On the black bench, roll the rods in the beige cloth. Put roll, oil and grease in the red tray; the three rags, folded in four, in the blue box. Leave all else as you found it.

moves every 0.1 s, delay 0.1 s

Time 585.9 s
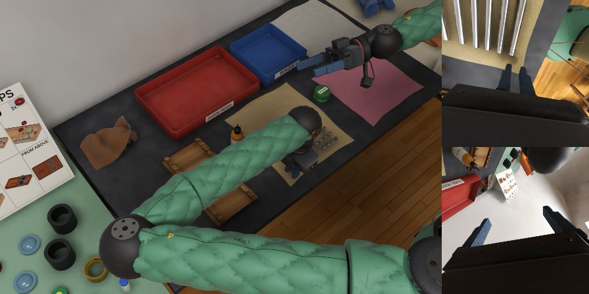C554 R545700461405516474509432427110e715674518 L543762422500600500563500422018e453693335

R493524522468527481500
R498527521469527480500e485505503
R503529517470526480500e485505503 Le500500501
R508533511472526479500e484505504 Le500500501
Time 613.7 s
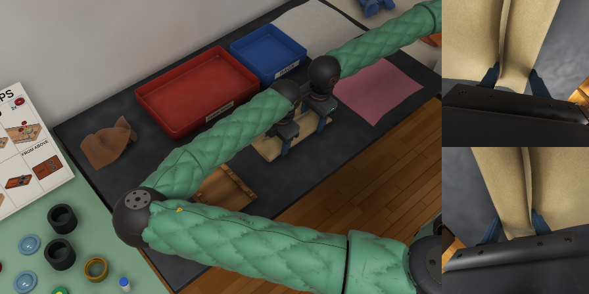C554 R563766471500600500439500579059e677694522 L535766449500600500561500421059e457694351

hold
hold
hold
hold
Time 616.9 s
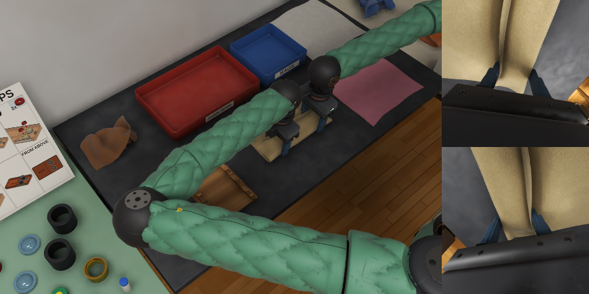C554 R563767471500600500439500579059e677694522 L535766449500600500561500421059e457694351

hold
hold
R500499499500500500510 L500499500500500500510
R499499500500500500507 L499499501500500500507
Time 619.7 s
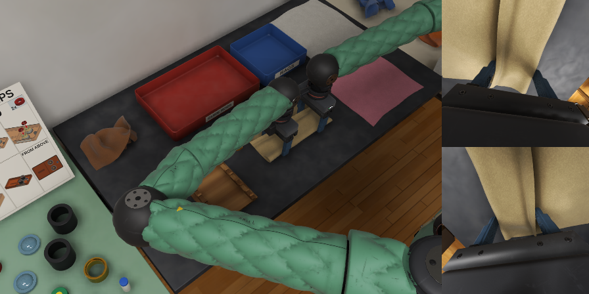C554 R562766472500600500439500579077e676693522 L534766450500600500561500421078e457694351

R501494499 L501493499
R500492499 L501492499
R496492504 L497493504
R492495509 L493495509
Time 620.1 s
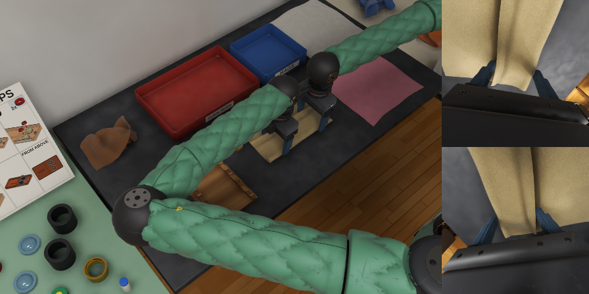C554 R562764472500600500439500579081e677692522 L534764450500600500561500421081e457693351

R490497513 L489497513e502499507
R489499514 L488499514e501498506
R488499515 L488499514
R488498513 L489498513
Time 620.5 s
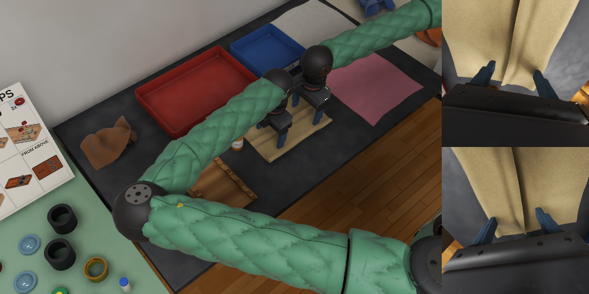C554 R558763478500600500439500579081e675691522 L529763456500600500561500421081e458691353

R489498513 L489498513
R490499512e489500499 L490499512
R490500512e489500499 L490500512
R490499512 L491500511
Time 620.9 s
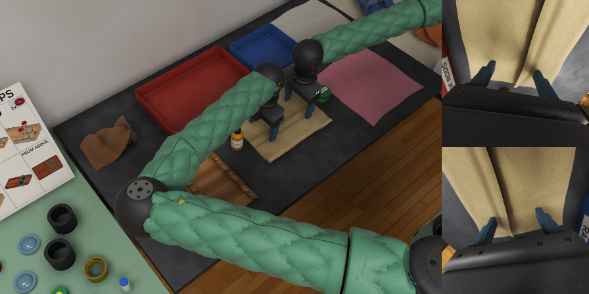C554 R552763484500600500439500579081e671691522 L524763462500600500561500421081e459691356

R491500511 L491500511
R491500510 L491499511
R491499510 L491499511
R492498511 L490498510
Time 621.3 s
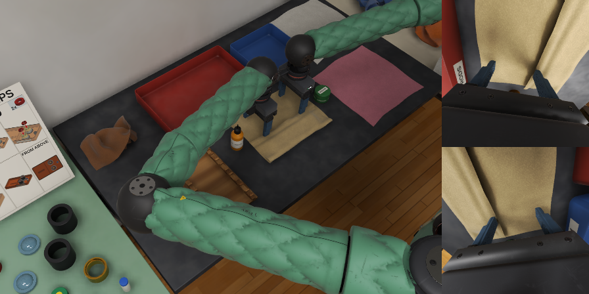C554 R548764489500600500439500579081e669691522 L520764467500600500561500421081e459692358

R495494513 L489494508
R498489514 L488489506
R500487513 L489488503
R501489511 L490489502
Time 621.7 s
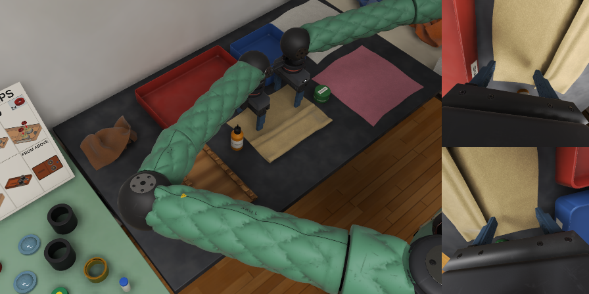C554 R546761496500600500439500579081e669689522 L514761471500600500561500421081e459690358

R501492507 L493492501
R501495503 L496495500
R500497501 L498497500e501500503
Le502501505
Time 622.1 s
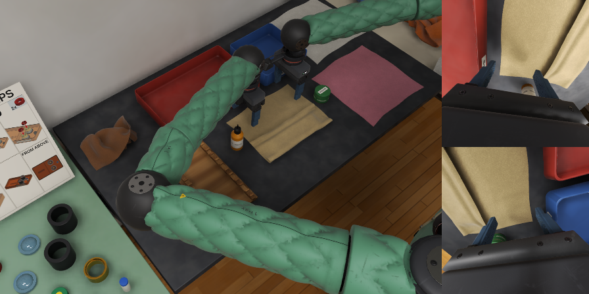C554 R546758499500600500439500579081e670689522 L512759472500600500561500421081e459689358

hold
hold
hold
hold
R500500500500500500460 L500499499500500500460
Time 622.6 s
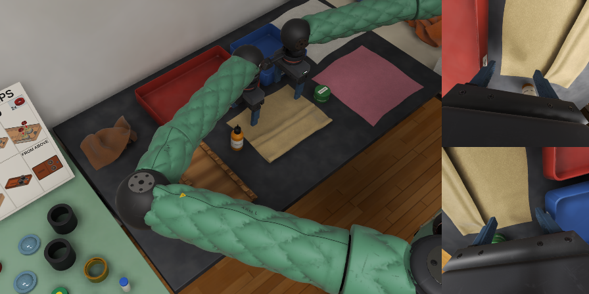C554 R546758499500600500439500579081e670688522 L511758472500600500561500421081e459689358

R500501502500500500460 L498501500500500500460
R499503504499499500460 L495503502500499499460
R497505507499499499463 L494505503499499499466
R496506509499499499500 L492506503
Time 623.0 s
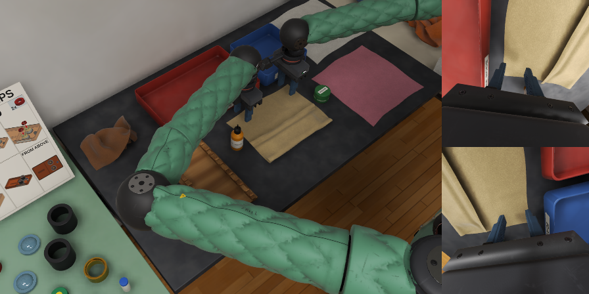C554 R545760501500600499438501579041e669689522 L510760473501600499562499422030e459689358

R496507509499499499500e490503499 L491507504499499499500
R497507507499500499500 L493507503499499499500e503505507
R498506505 L495507502
R500506502500500500500 L498505501500500500500
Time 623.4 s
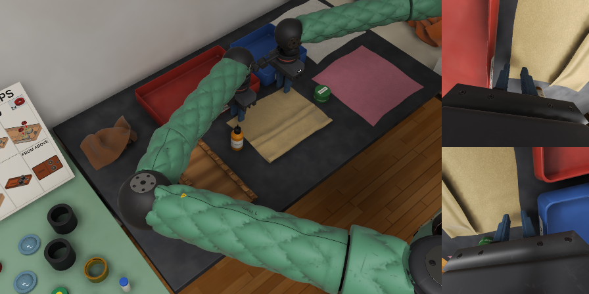C554 R543764505502600497438503578023e667690522 L506764475502600498563497422024e460691359

R501506500 L501505499
R500504499 L501504499
R500503499 L500504499
R500502499 L500502500
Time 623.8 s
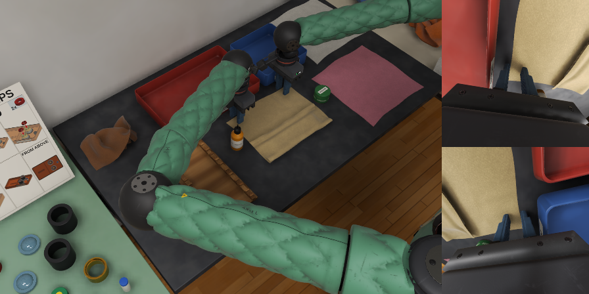C554 R543767505502600497438503578023e667691521 L506767475502600497563497422024e460692359

L501501500
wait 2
R501500499500500500497 L501500499500500500497
R501500498 L501500498
L502500498
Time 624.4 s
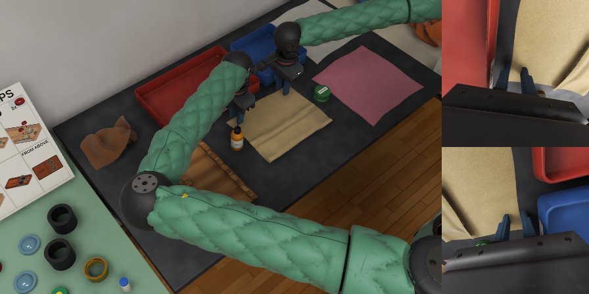C554 R543767505502600498438503578023e667692521 L506767475502600498563497422024e460693359

R502500497500500500497 L502500497500500500497
L502500498500500500497
R502500498500500500497 L501500498500500500497
R502500498 L501500498500500500497
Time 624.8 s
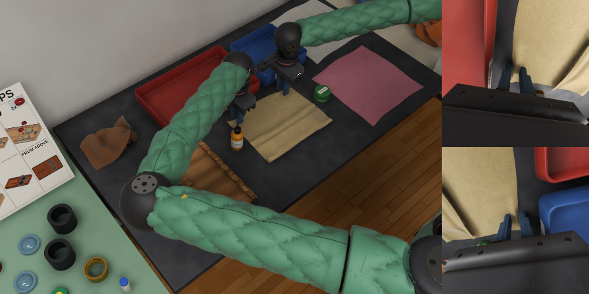C554 R544767505502600498438503578018e667692521 L506767475502600497563497422018e460693359

R502500498500500500497 L502500498500500500497
L502500497500500500497
R501500498500500500497 L502500497500500500497
R502500498 L502500498500500500497
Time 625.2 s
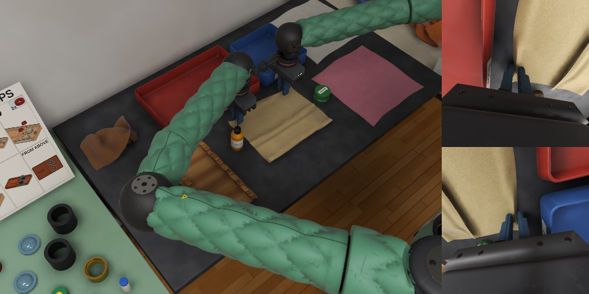C554 R544767504502600498437503578012e667692521 L507767474502600497563497422012e460693359

R502500498500500500497 L501500498
R502500498 L501500498500500500497
R502500498 L502500498
R502500498 L502500497
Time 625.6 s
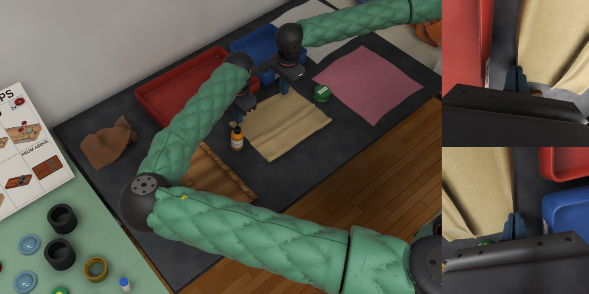C554 R544767504502600497437503578002e667692522 L507767474502600497563496422002e460693358

R502500498500500500497
hold
hold
R501500499500500500506
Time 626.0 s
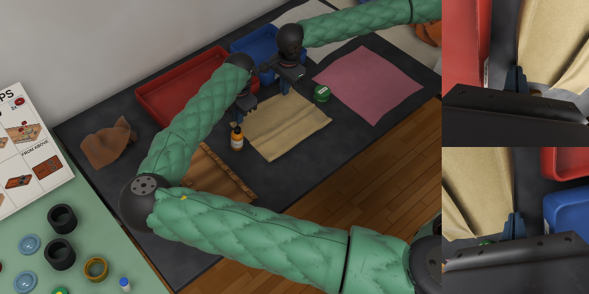C554 R545767503502600497437503578002e668692522 L507767473502600497563496422002e460693358

hold
hold
hold
hold
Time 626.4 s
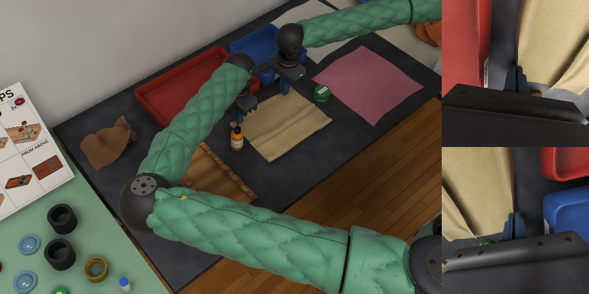C554 R545767503502600498437503578002e668692522 L507767473502600497563496422002e460693358

R501500499500500500490
hold
hold
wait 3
R501498498 L501497498
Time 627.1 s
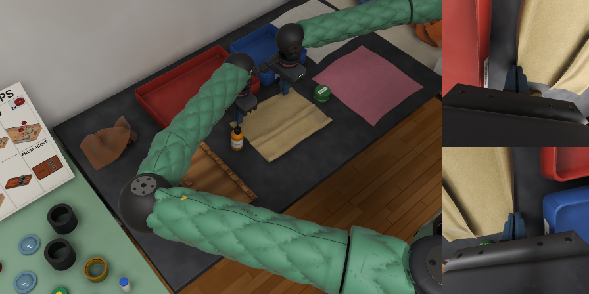C554 R545767503502600498437503578002e668692522 L507767473502600497563496422002e460693358

R502495498 L502494498501500501500
R503488497502501501500 L503488497502500501500
R504482495503501502500 L503483495502500502500
R505480493503500502500 L505480492503500502500
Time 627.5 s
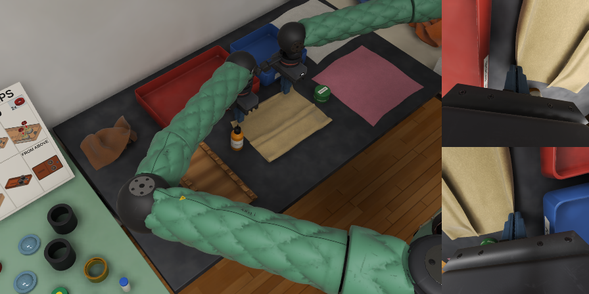C554 R545764502501600499438501578002e669691522 L508764472501600499563498422002e459692357

R507480491503499502500 L507479491503500503500
R508480489503500503500 L509480489503500503500e498492496
R510481488503500503500 L510481488503500503500e498491496
R511483487503500503500 L510483487504500503500
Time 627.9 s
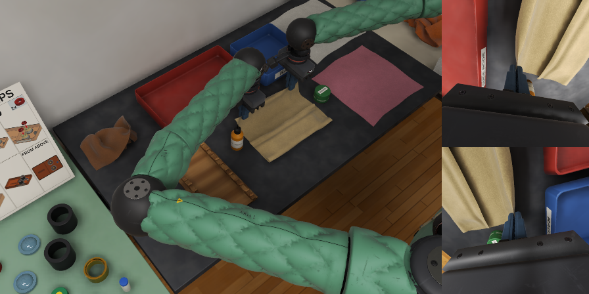C554 R549755498496600505437494578002e674686522 L512755468496600505563506422002e457686353

R511485486504500503500 L511485486504500503500
R512486484504500503500 L512487485504500503500
R513489483504500503500e505495500 L513489484503500503500
R513491483504500503500 L514490483504500503500
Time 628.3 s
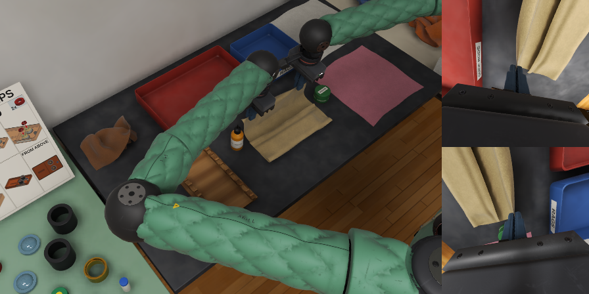C554 R553750492492599510438487577002e678684523 L516750462492599510562513423002e456684349

R513491483504500503500 L514491483504500503500
R514494482504500503500 L514494482504500503500
R514497482504500503500 L514497482504500504500
R515501482504500504500 L514501482504500504500e499501496
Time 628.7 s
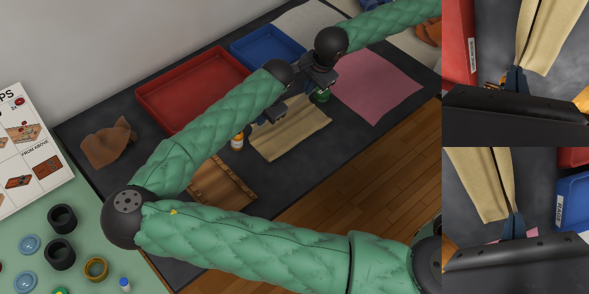C554 R559747485487598516439479576002e682682523 L522747455487598516562521424002e455683345

R514503483505500504500 L514503483504500503500e499502496
R514505483505500503500 L514504484504500503500e500505498
R514506483504500503500 L515506483504500504500
R513507484504500503500 L514508483505500504500
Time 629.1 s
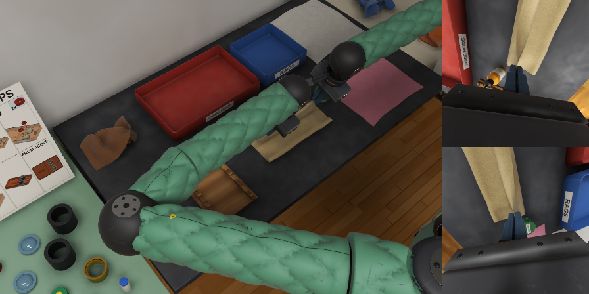C554 R565749478482596523440471575002e686684523 L528749448482596522560529426002e454683343

R512509484504500504500 L513510484505500503500
R512512484505500504500e501510499 L511511485504500503500
R511513486504500503500e500510499 L511513486504500503500
R510513488504500503500e500510499 L510513487503500503500
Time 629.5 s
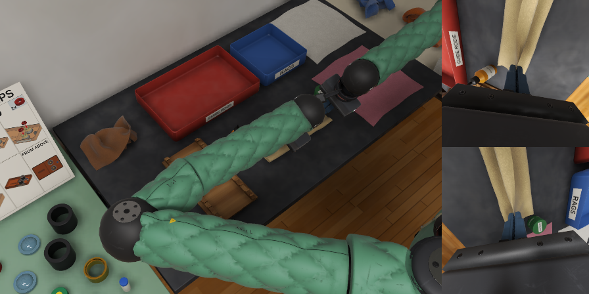C554 R571754471476593529442463572002e688687522 L533754441477593529559537428002e454687341

R508511490503500502500 L508511490503500503500
R506507493502500501500 L505508493
R503505495501500501500 L504505495501500501500
R501501497501500501500
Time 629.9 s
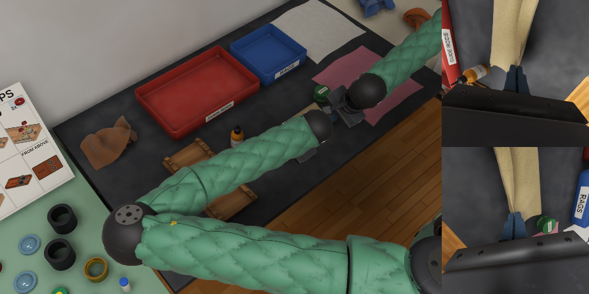C554 R573759468474591533443458571002e689691522 L536759438474591532557542429002e454691341

L501499499
R501499499
hold
hold
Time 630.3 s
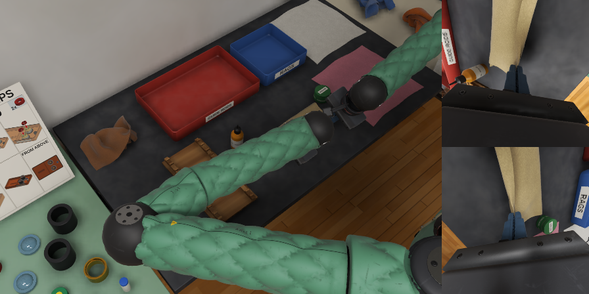C554 R574759467474591533443458571002e689691522 L536759437474591532557542429002e454691341

hold
L501500499
R501500498 L502500498
R502502497 L502502497
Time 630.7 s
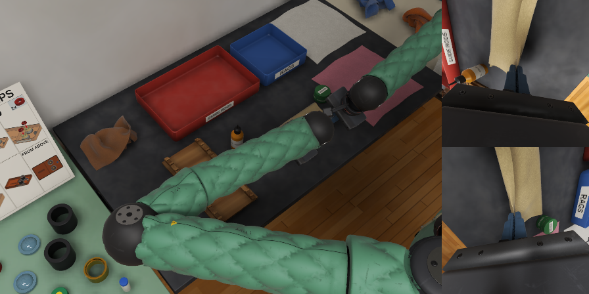C554 R574759467474591533443458571002e689691522 L536759437474591532557542429002e454692341

R503503496 L503503496
R504504495 L504504495
R504505495 L504505495
R503505496 L503506496
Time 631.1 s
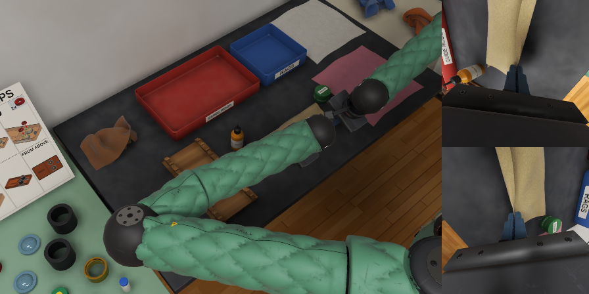C554 R575761466474591533443458571002e689693522 L538761436474591533557542429002e455693341

R503506496 L503506496
R502506497 L502505497
R501504498 L502504498
R501503498 L502503498
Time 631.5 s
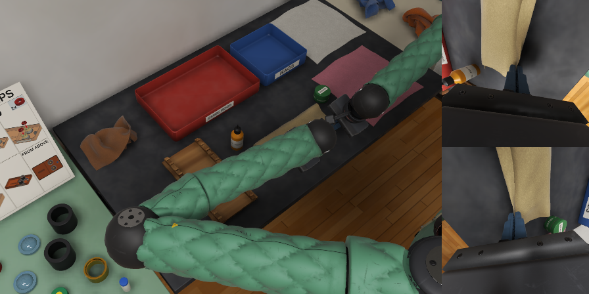C554 R576764465474591533443458571002e689695522 L538764435474591533557542429002e455695341

L501502498
R501500499
hold
hold
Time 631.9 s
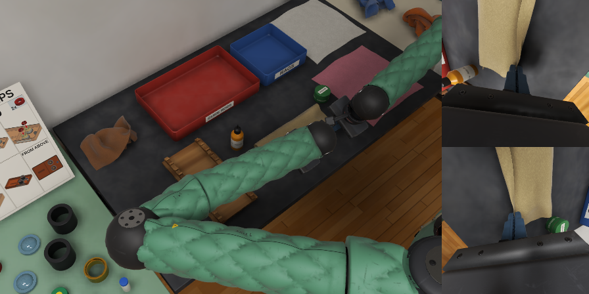C554 R576765465474591533443458571002e689695521 L539765434474591533557542429002e455696341

hold
R501499499499500499516 L501499499500500500516
R501499498498500498500 L501499499498500498500
R501499498496500497500 L501499499496500496500e499494500
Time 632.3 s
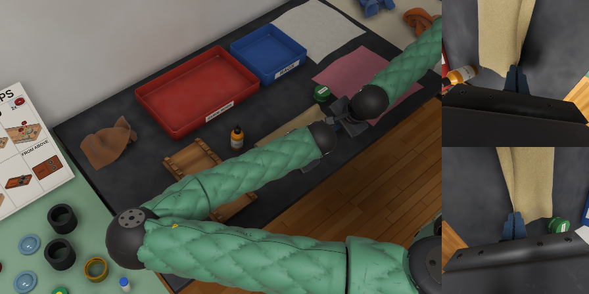C554 R576765465475591532443459571002e689695521 L539765434474591532557541429008e455696341

R501499498494500495500 L501499498494500495500
R501499498492500494500 L501499498492500494500
R501499498491500493500 L502498498491500493500
R502499497491500493500 L502499497491500493500
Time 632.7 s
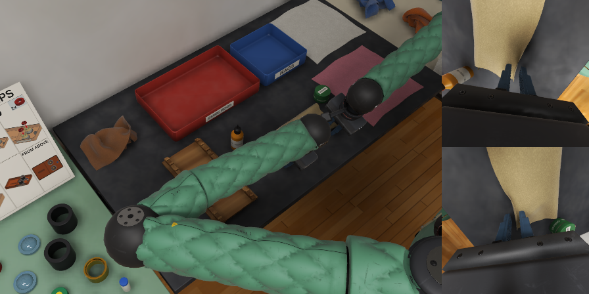C554 R576765464482596523440471575018e689694522 L539765434482596523560529426018e455694341

R503499495491500493500e497496501 L503500495491500492500
R505500493491500493500 L505501493491500492500
R507500491492500493500 L507501491492500493500
R508500491493500494500 L508500491494500495500
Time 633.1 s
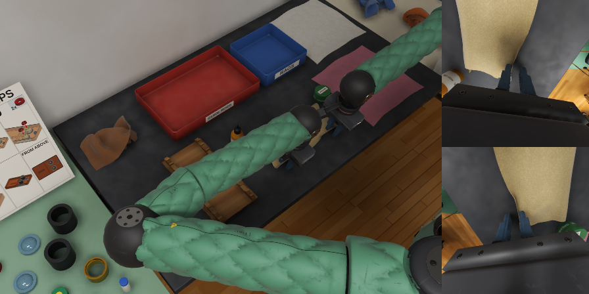C554 R578766462492599509438488577018e688693522 L541766432493599509563512423018e455693341

R507499491495500496500 L507499491495500496500
R507499491496500497500 L507498491496500497500
R506499492497500497500 L506498492497500498500
R504499494498500498500 L505499494498500498500
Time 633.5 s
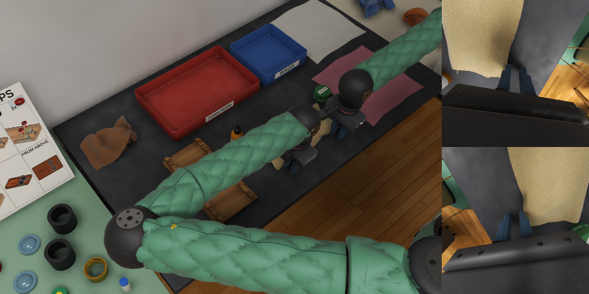C554 R581766458498600502438498578018e688693522 L543766428498600502563503422018e455694341

R502499496499500499500 L503500497498500499500
hold
hold
hold
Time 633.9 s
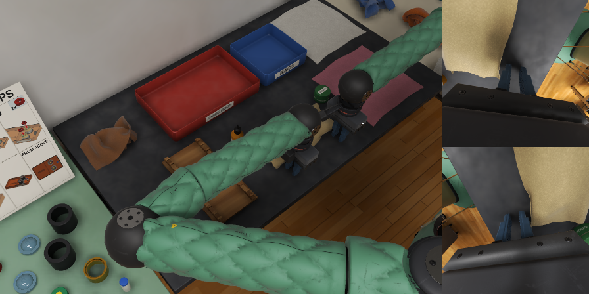C554 R582766457500600500438500578018e688694522 L544766427500600500563500422018e455695341

R501496499500500500540 L501496499501500500540
R500493499500500500540 L501493499501500500540
R499488499500500500540 L501488500500500500540
R496485500500500500540 L500485503500500500540
R488485506500500500536 L496485513500501500540
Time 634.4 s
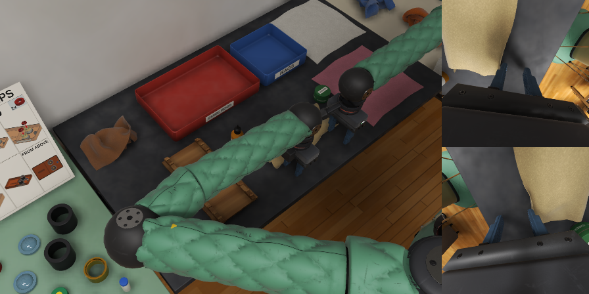C554 R581764457500600500438500578058e688693522 L545764427500600500563500422046e455694341

R480489514e486493501 L490488523500501500533
R474493520e483494501 L485493530e503495514
R471496523500501500500 L484496533e504496517
R473497521 L485497530500501500500e504497516
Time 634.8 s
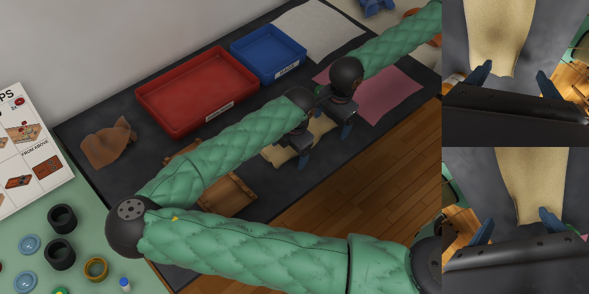C554 R573759463500600500438500578094e683689522 L540759437500600500562500422094e455690345

R478497517 L487497525
R484497512 L491498518
R491498507 L495498510
L498498504
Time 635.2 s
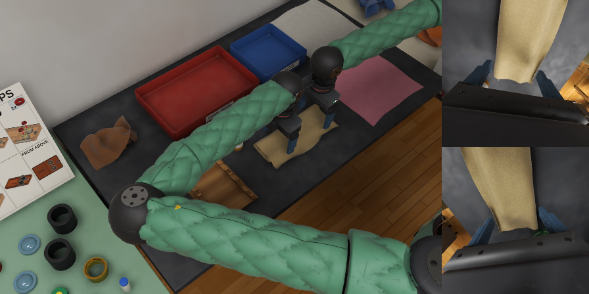C554 R563758471500600500438501579094e677689522 L535758448500600500562500421094e457689350

R500499500
R500499499
hold
hold
R501500499 L501500499
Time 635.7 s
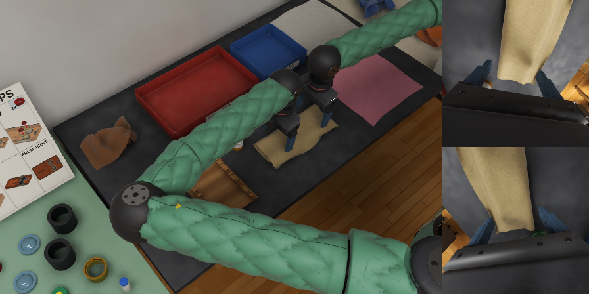C554 R562758472500600500438500579094e676689522 L534758450500600500562500421094e457689351

R501502499 L501502499
R500504499 L501505499
R500507499 L501507499
R500509499 L501509499500499500500
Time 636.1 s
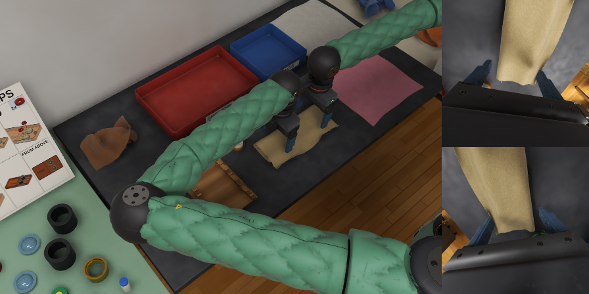C554 R562760472500600500438500579094e676689522 L534760450500600500562500421094e457690351

R500510498 L502510499
R500509498500499500500 L502509499
R500508499 L501508500
R500505499 L501506499
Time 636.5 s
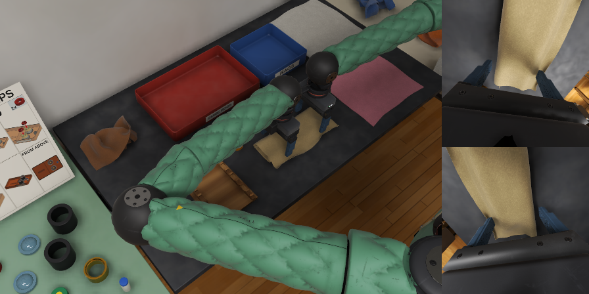C554 R562765472500600500438500578094e676692522 L534764450500600500562500422094e457693351

R500503499 L501503499
hold
hold
hold
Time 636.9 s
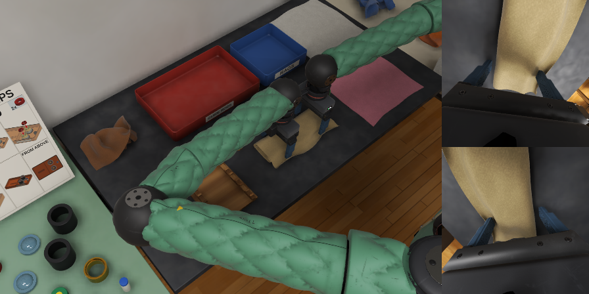C554 R562767472500600500437500578094e676693522 L535767450500600500562500422094e457694352

hold
R501499499500500501460 L500499499500499500460
R501499499500500501460 L500499499500499500460
R501499499501500500460 L501498499500500500460
